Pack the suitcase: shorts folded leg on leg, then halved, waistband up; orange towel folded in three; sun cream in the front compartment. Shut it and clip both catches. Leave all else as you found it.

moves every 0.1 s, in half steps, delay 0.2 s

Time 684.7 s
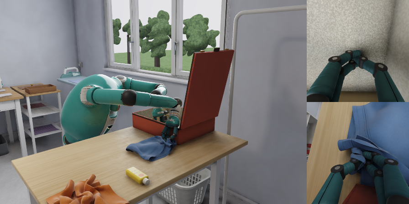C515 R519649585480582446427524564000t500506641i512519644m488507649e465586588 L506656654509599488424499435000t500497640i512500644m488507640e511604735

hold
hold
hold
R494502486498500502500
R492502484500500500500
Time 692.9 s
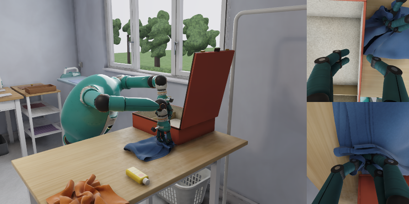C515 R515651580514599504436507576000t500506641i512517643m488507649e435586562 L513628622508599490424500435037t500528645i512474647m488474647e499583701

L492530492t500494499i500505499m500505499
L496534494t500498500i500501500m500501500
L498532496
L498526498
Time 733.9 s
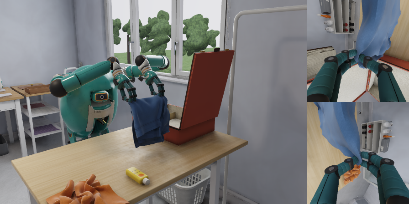C515 R469581556543574449548433444001t500493644i512513645m488511646e380565561 L505582588544575450451567557000t500509644i512491646m488494647e514547683

hold
hold
hold
hold
hold
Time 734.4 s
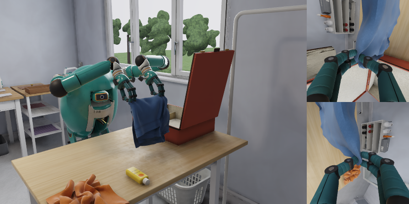C515 R469581556543574449548433444001t500493644i512513645m488511646e380565561 L505582588544575450451567557000t500509644i512491646m488494647e514547683

hold
hold
hold
hold
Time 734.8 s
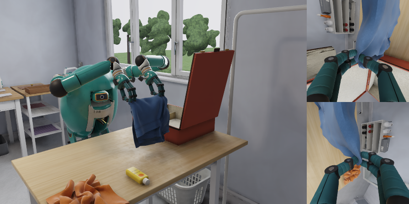C515 R469581556543574449548433444001t500493644i512513645m488511646e380565561 L505582588544575450451567557000t500509644i512491646m488494647e514547683

R492500507504500502500 L492500507504500502500
R481500517506500505500 L481500517506500505500
R470498526507500508500 L470500526507500508500
R463498531511500510500e486482498 L465500532511500510500
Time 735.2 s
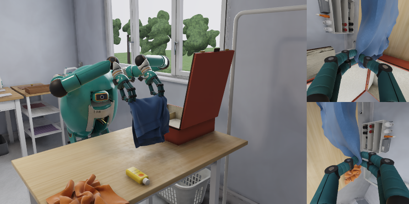C515 R466581559541577451550436442001t500493644i512513645m488511646e380565561 L503582590542577452450564559000t500509644i512491646m488494647e514547683

R461502535515500511500e481472498 L463502536513500510500
R461504535515500511500e480468500 L463504536514500513500
R464506534515500511500e482470500 L464504534514500513500
R466506535515500511500e481466502 L464504534513500510500
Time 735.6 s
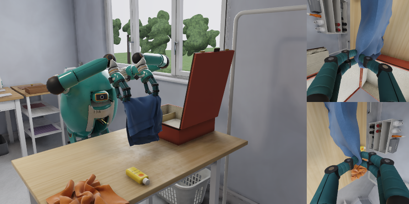C515 R459582566535584458554445437001t500493644i512513645m488511646e376560560 L495583597536584459445555563000t500509644i512491646m488494647e514545684

R466508535515498511500e483470503 L466508535515500511500
R466506535513500510500e483472503 L468506536514500513500
R467512537512500512500e483472503 L467512537512500512500
R466514539513500510500 L466516539511500510500
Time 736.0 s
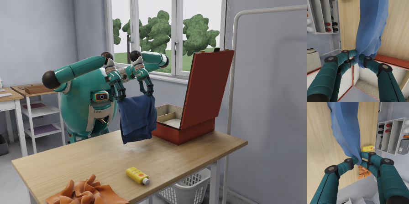C515 R451584574529590467559456432001t500493644i512513645m488510646e372554561 L488585605528590467441543568000t500509644i512491646m488494647e514544685

R464516543513500510500 L464518543511500510500
R462522542513500510500 L462522542513500510500
R464524538511500510500 L466526539513500510500
R468528534511500510500 L470528535513500510500
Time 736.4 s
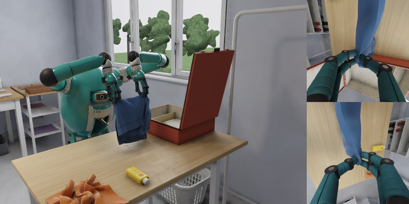C515 R442589584521595476562469428001t500493644i512513645m488510646e369552561 L479590615520595476438531572000t500509644i512491646m488494647e515545686

R479530525513500510500 L480530524511500510500
R489532515511500510500 L487532514511500510500
R499536502508500506500 L497538501508500506500
R506540492505500504500 L506540492m500522488
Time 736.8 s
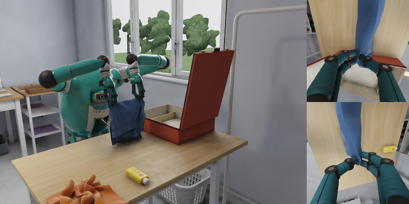C515 R438596589514598484564479426001t500493644i512513645m488510646e369555560 L475597620514598484436521574000t500509644i512491646m488494647e516548686

R514544485 L514544485504500502500
R518546482502500501500 L518548480
R519548478504500502500 L522548477501500503500e502522492
R520546476 L523546475501500503500
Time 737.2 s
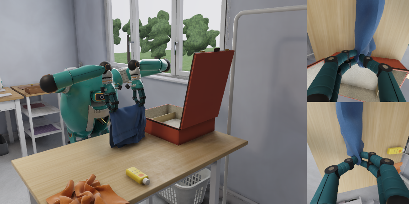C515 R441606585512598486564481426001t500493644i512513645m488510646e370561559 L478607617512598486436518574000t500509644i512491646m488494647e517554684

R520544476502500501500 L522544477
R520542476 L520542476
R521540475 L520540476500500500500
R521538475e508514502 L523538475
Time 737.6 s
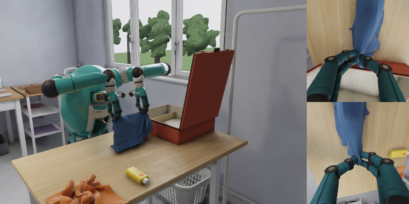C515 R446615580511599487564483425001t500493644i512513645m488510646e371567559 L482617611511599487436517575000t500509644i512491646m488494647e517559682

R523538475500500500500 L524536474
R524536474 L524536474
R524538472 L524538472500500500500
R525536470500500500500 L524536472
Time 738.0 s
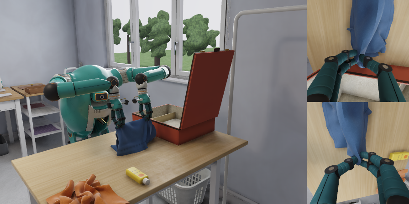C515 R450623575511599487565483425001t500493644i512513645m488510646e374571559 L487624606511599487436517575000t500509644i512491646m488494647e516564679

R524536472 L527534471
R525534470 L527534471500500500500
R527534471 L525534470
R527534471502500501500 L525534470500500500500
